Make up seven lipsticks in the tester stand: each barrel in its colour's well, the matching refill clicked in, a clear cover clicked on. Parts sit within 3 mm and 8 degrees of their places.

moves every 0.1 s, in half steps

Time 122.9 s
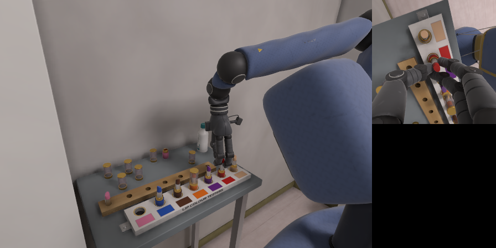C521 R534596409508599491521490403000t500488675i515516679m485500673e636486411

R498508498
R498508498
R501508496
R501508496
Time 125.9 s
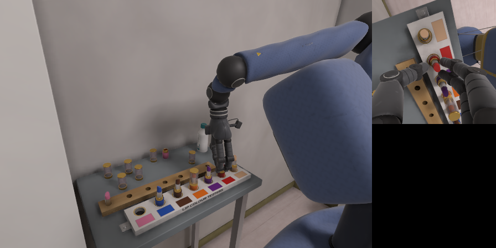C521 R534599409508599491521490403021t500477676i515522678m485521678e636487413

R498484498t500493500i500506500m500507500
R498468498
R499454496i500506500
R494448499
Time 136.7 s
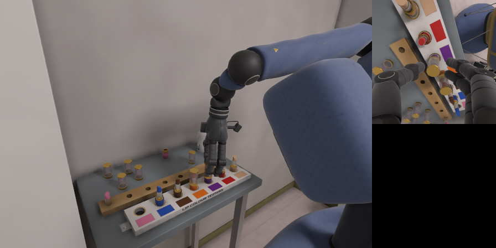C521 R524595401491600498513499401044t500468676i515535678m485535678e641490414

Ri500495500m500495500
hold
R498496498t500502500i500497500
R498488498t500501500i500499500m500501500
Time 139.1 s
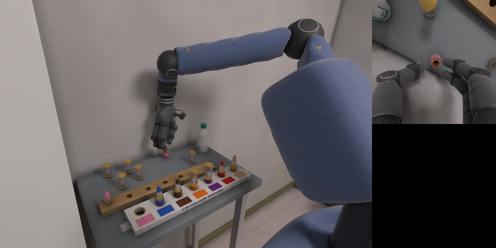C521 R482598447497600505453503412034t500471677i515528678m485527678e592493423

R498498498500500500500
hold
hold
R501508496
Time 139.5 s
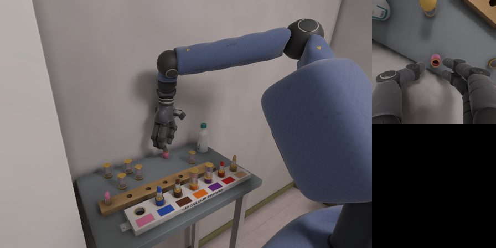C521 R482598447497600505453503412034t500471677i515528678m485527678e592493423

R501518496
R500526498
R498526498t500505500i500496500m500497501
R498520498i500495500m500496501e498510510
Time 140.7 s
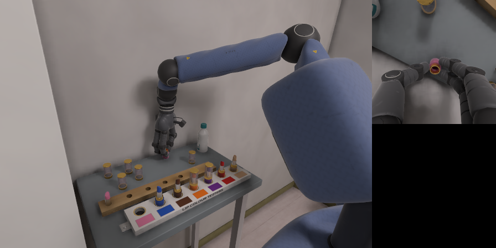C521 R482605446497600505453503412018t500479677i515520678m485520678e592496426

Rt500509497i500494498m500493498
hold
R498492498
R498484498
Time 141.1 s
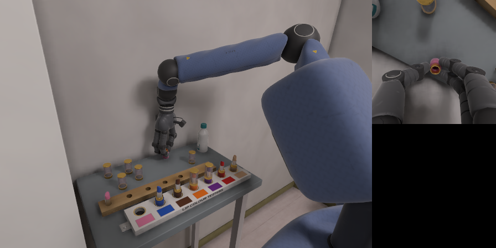C521 R482605446497600505453503412017t500480677i515519678m485520678e592496426

R500476498
R501472496
R498462489500496500500
R496452479500492500500
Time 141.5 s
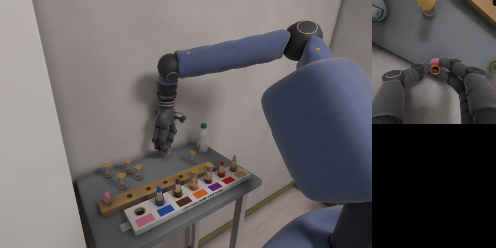C521 R482599446497600505455503411017t500480677i515519678m485520678e592493424

R494450452498488500500e501474474
R491454425498484500500e499472469
R487462410498482500500e497476473
R488472407498482498500
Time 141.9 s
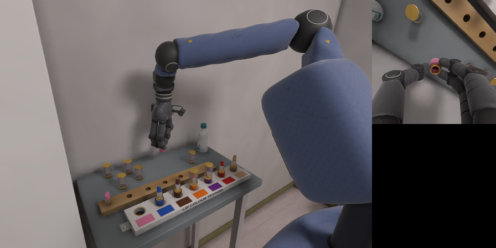C521 R480590431496600503465502406017t500480677i515519678m485520678e593487417

R488478405498484498500
R487482402496484499500
R487486402496482499500e490490486
R489488403496482499500e487488483
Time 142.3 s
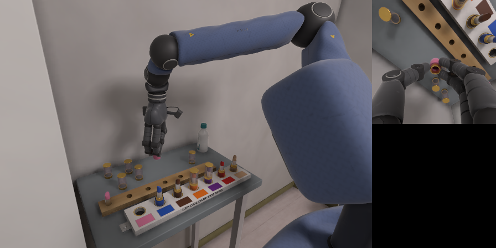C521 R477586410497600502478501403017t500480677i515519678m485520678e590483413

R487490400496482499500e484490487
R487494402496482499500e481494491
R487500402496484499500e477498492
R487504402496484499500e473500493
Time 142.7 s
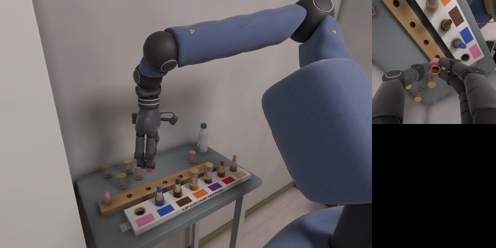C521 R474585388497600500491500400017t500480677i515519678m485520678e585480408

R487512402496482499500e468502496
R488522407496482499500e464508500
R489534423496482499500e464514508
R492544442496484499500e465520514
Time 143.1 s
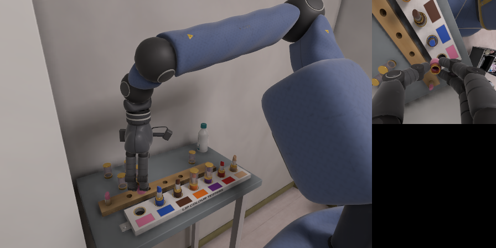C521 R472589371498600499503499400017t500480677i515519678m485520678e577481407

R494538464496488499500e476520518
R499528484496490499500e487516516
R499514496
R498504498
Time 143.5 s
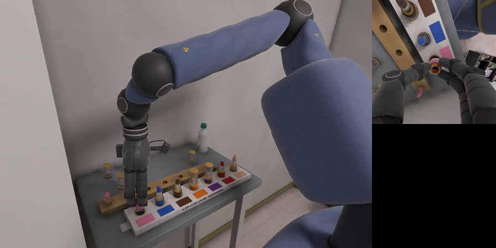C521 R471597364499600496512496401017t500480677i515519678m485520678e573483409

hold
hold
R498498498502500502500
R500500498505500507500
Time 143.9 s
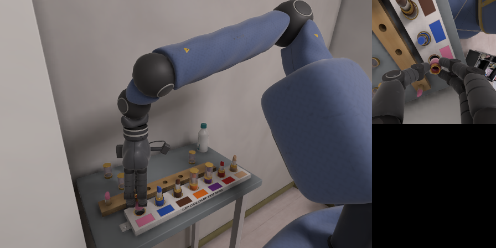C521 R471597364497600497512497401017t500480677i515519678m485520678e573484409

R501504496508500510500
R501506496
R498508498502500502500
R498510500
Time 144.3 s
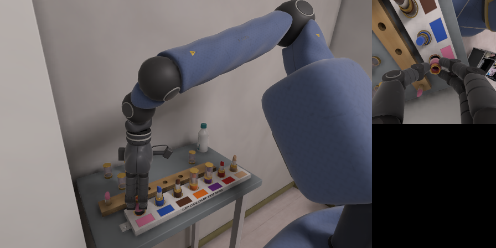C521 R471599364493600500512501401017t500480677i515519678m485520678e574483409

R498510498
R501510496
R500510498
R500510498
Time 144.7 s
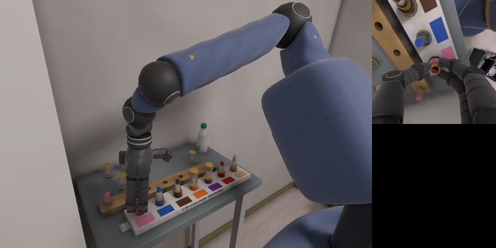C521 R471601364493600500512501401017t500480677i515519678m485520678e573485411

R498510498
R498510498
R498510498
R498508498
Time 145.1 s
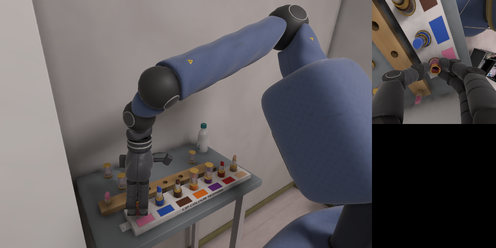C521 R471604364493600500512501401017t500480677i515519678m485520678e572486412

R498506498
hold
R498498498
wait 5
Rt500506498i500495499m500495498
Rt500502499i500498499m500498499
Rt500499500i500501500m500501500
Rt500498500i500502500m500502500
Rt500497500i500503500m500503500
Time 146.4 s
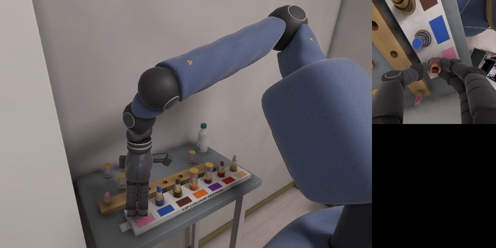C521 R471604364493600500512501401019t500479677i515521678m485521678e572486412

Rt500496500i500504500m500504500
Rt500494500i500507500m500505500
Ri500504500
hold
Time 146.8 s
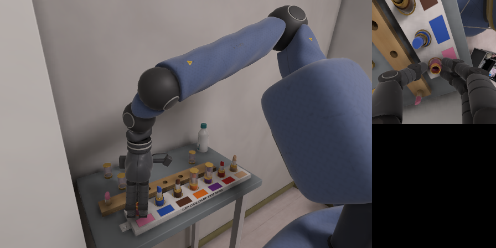C521 R470604364493600500512501401028t500474677i515525678m485525678e572486412

hold
hold
hold
R500488498
R500476498
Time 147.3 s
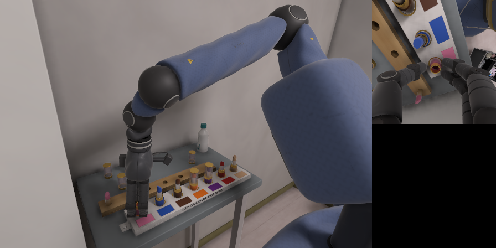C521 R471603364493600500512501401032t500472677i515526678m485526678e572486412

R501462496
R494456497t500503500i500497500m500497500
R475460502t500503499i500498499m500497499
R452468508501500496500t500502500i500498500m500498500
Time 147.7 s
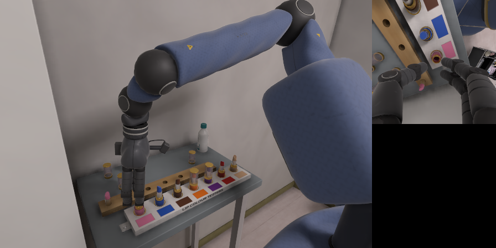C521 R469595365493600500512501401028t500474677i515525678m485525678e574483409

R429478512501500494500t500503499i500498499m500498499e443490464
R414488515501500494500t500500501i500499500m500499500e430494459
R418496516501500496500t500502500m500498500
R431500514503500496500t500499501i500500501m500500501
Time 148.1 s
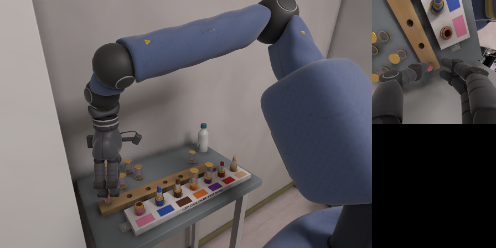C521 R450592369498600500512500401025t500476677i515523677m485523678e559482401

R452504508503500496500
R469504503t500499500m500501500
R486502502
hold
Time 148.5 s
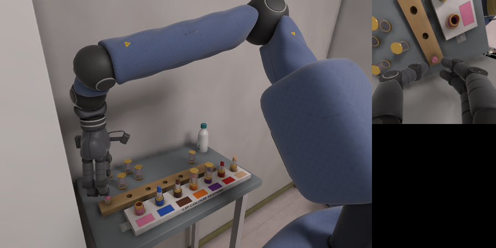C521 R444593371500600500512500401026t500475677i515524678m485524678e551483397

hold
hold
R498514498
R498530498
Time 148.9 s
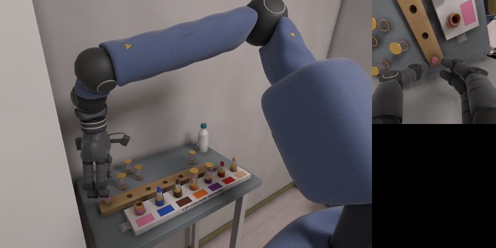C521 R444595370499600501512501401026t500475677i515524678m485524678e551484398

R500538498
R500538498t500504500i500495500m500496500
R500532498t500505500m500495500e488514510
R501522496t500505500i500495500m500495500
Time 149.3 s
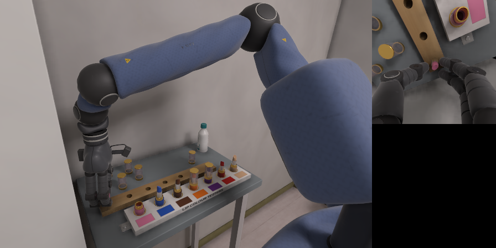C521 R444603371500600501512501401019t500478677i515520678m485520678e548487401

R501508496t500505500i500494500m500495500
Rt500505500i500495500m500495500
Rt500505500i500495500m500495500
Rt500505500i500494500m500495500
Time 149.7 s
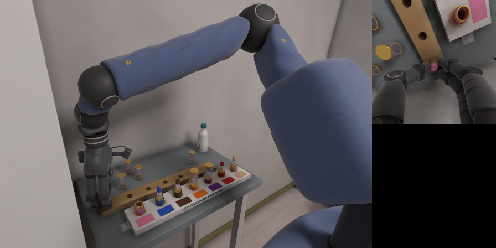C521 R444604370499600501512501401010t500483677i515516679m485515678e548488401

Rt500500499i500499500m500495500
Rt500499500m500495500
Rm500495500
Rt500501500i500497499m500499500
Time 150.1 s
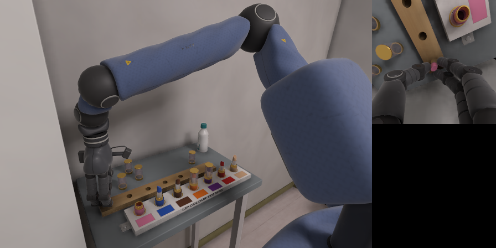C521 R444604370499600501512501401008t500482677i515516679m485510678e548488401

R498498498t500509497i500492497m500495498
R498492498t500514494i500488495m500492496
R500484498t500511495i500490496m500494497
R500474498i500488496m500496498
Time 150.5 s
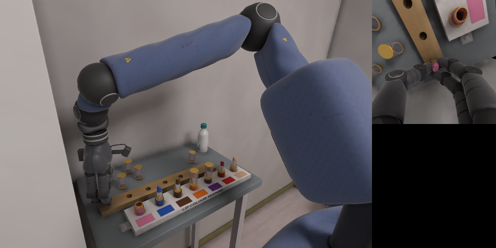C521 R444602370499600501512501401001t500486675i515516679m485503675e549487401

R502468498t500508497
R515466495498498498500i500486495
R534466490497498495500
R560468484497500493500
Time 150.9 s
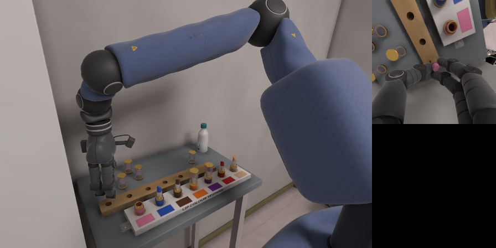C521 R450595369501600499513499401000t500486676i515515679m485503675e553484400

R579472479495500493500e557482512
R577480479493500493500t500509496m500498499e556488516
R566488481494500491500t500512495i500484493m500497498
R547496486495500493500t500514494i500482493m500495498
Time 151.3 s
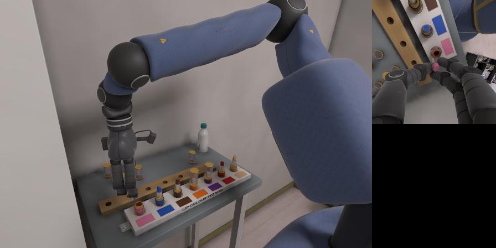C521 R466591365506600495513494401000t500487675i515516679m485502674e565481402

R528500491497500495500t500515493i500480492m500495498
R513502494497500495500t500516493i500479491m500495498
Rm500495498
hold
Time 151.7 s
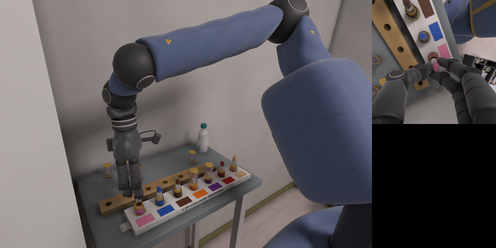C521 R468592364508599493513492401000t500487675i515516679m485500674e567482404

hold
hold
R500502500495500503500
R502504500491500506500
R502506500493500505500
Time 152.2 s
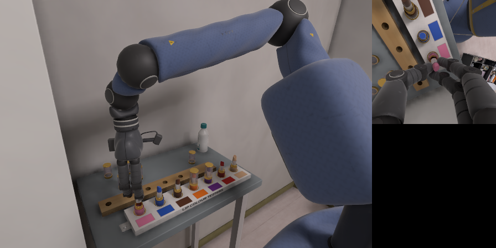C521 R469592364506599491513490401000t500487675i515516679m485500674e569484408

R500508498
R497510493
R499510496
R500508498
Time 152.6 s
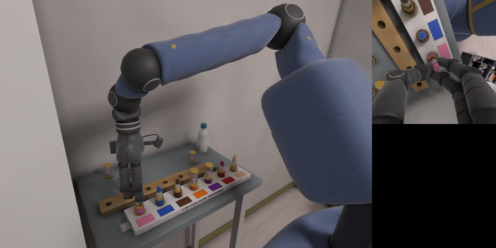C521 R469595364505599489513488402000t500487675i515516679m485500674e569486410

R500508498
R498510498
R498510498
R498508498
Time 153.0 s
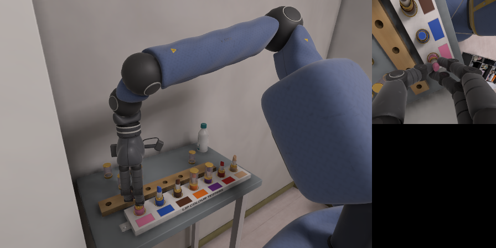C521 R469597364505599489513488402000t500487675i515516679m485500674e568487412

R498508498
R498510498t500515493i500478490
R500510498
R500510498t500516493i500477490m500495497
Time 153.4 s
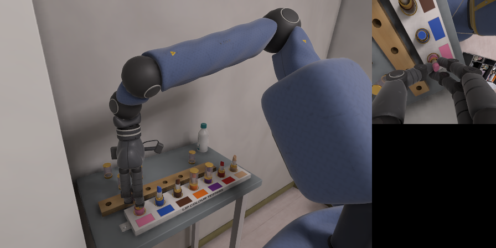C521 R469599364505599489513488402000t500488675i515516679m485500674e568488412

Rt500517492i500476489m500494497
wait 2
R501502496
R501500496t500512495i500482493m500496498
R498500498t500504498i500494498m500499499
Rt500499500i500501500m500501500
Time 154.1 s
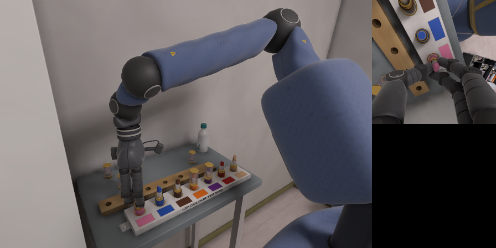C521 R469599364505599489513488402000t500487675i515516679m485499674e568488412

Rt500498500i500502500m500502500
Rt500497500i500503500m500504500
Rt500496500i500504500m500505500
Rt500491501i500506499m500515503
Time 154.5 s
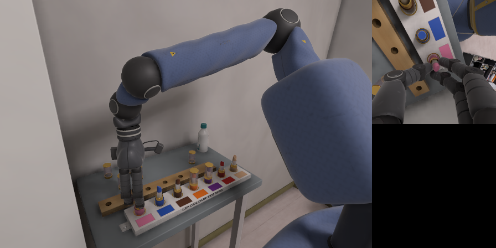C521 R469599364505599489513488402004t500484675i515519679m485503673e567488412

Ri500504499m500516504
Rt500496501i500501499m500514504
Ri500499500m500508502
Rm500505501
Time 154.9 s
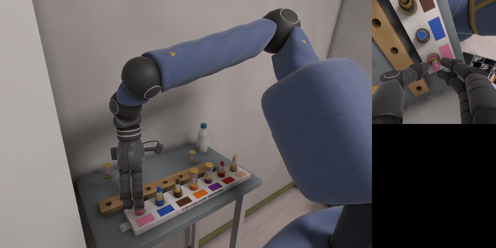C521 R469599364505599489513488402020t500478676i515523678m485518678e567488413

hold
Ri500499500
hold
hold
R500484498t500493500i500507500m500507500e507490493
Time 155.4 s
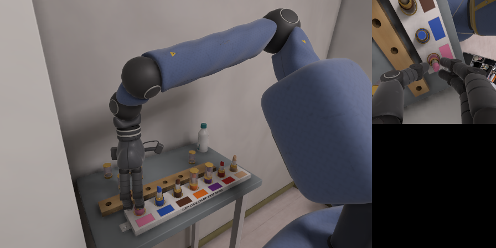C521 R469599364505599489513488402021t500478677i515521678m485521678e568488413

R500470498e513484486
R499456496i500506500e515480482
R496448501t500497500
R480456521502504500500
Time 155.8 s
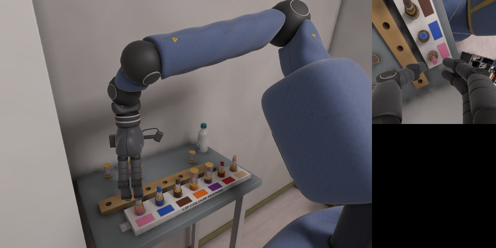C521 R468589365504599489513489401035t500471677i515528678m485528678e571484408

R463472540504510501500
R450490556504516501500
R444500565506522501500e469506493
R443506569508524501500e465506492
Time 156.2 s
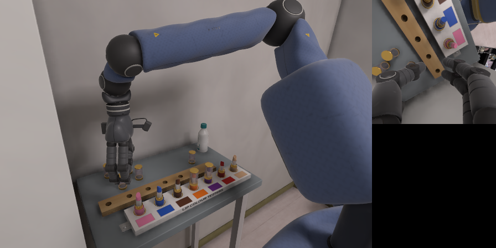C521 R457587379503600491499491400035t500470677i515528678m485528678e566483406

R442508567508522503500e460510495
R442512567508522503500
R442516567510524504500
R442516567510524504500
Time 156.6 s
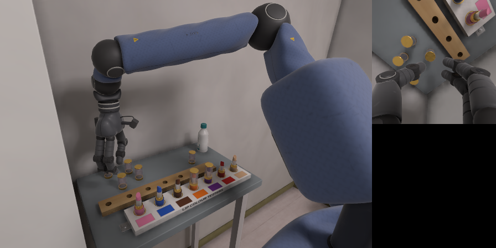C521 R446590393500600495484495401035t500470677i515528678m485528678e557486405

R444516567508522501500
R449516560508522501500e455520492
R455514547510522504500
R470510533508518503500
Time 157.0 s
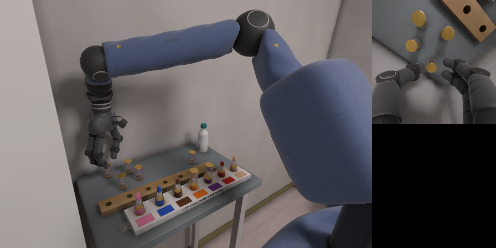C521 R435593407499600500467500406035t500470677i515528678m485528678e547491404

R480506521506514503500
R490502508
hold
R500498498502500500500
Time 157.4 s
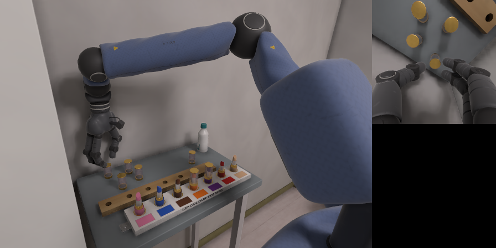C521 R432594410498600503461501408035t500470677i515528678m485528678e545492404

hold
hold
hold
R500508498
R500520498
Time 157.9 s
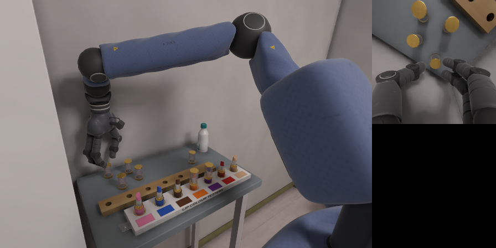C521 R432595410498600503461502408035t500470677i515528678m485528678e545492405

R500526498
R498526498t500504500i500495500m500496500
R498522498t500505500i500494500m500495500
R500514498t500505500
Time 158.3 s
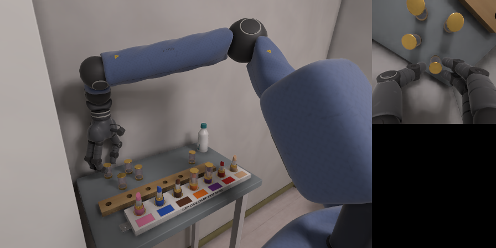C521 R432601410498600503461502408030t500473677i515525678m485525678e544495407

R500506498t500505500i500494500m500495500
Rt500505500i500494500m500495500
Rt500505500i500494500m500495500
Rt500500499i500499500m500495500
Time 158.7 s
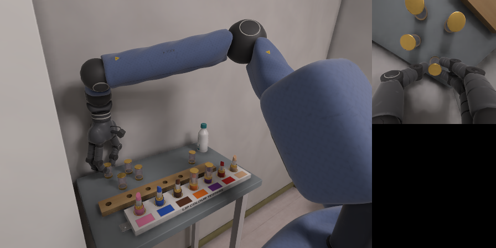C521 R432602410498600503461502408021t500477677i515520679m485521678e544496408

Rt500505498i500495498m500497499
Rt500516494i500487495m500489496
Rt500526489i500480492m500483493
Rt500521492i500484494m500486495
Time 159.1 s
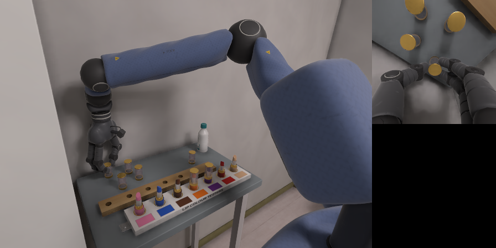C521 R432602410498600503461502408017t500479676i515518678m485519678e544496408

R500496498i500483494m500485494
R500492498
R500486498
R501478496
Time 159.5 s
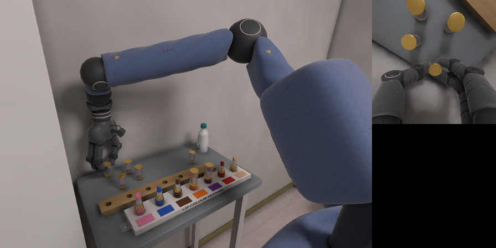C521 R432601410498600503461502408016t500480676i515518678m485519678e544495407

R501470496
R506460491e505478481
R513450482498498500500
R534446459
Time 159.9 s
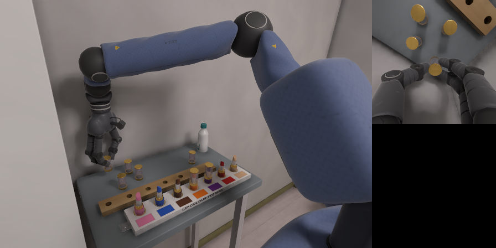C521 R433593408498600502462501408016t500480676i515518678m485519678e547491404

R551450440498496500500
R561460428498496498500t500520492i500482493m500484494
R566470422496496497500t500523490i500480492m500482493e553476501
R567476420496496499500t500526488i500478490m500480491e556480506
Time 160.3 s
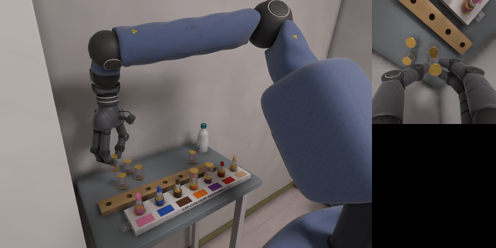C521 R446584393498600501464500407016t500480676i515518678m485519678e559484403

R567478420496496499500t500527487i500477490m500479491e552486507
R567482418496496497500e547490510
R567486418494496497500e543494512
R562490424494496497500e539496511
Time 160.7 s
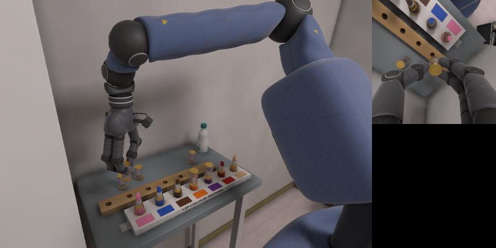C521 R459580378498600500467499406016t500480676i515518678m485519678e571481405

R554494434e532500512
R539498450496498497500e522502512
R524502468496498497500
R511502484
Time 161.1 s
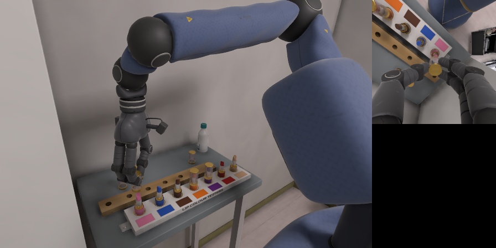C521 R471580365498600498469497405016t500480676i515518678m485519678e576480406

hold
hold
hold
R499500496
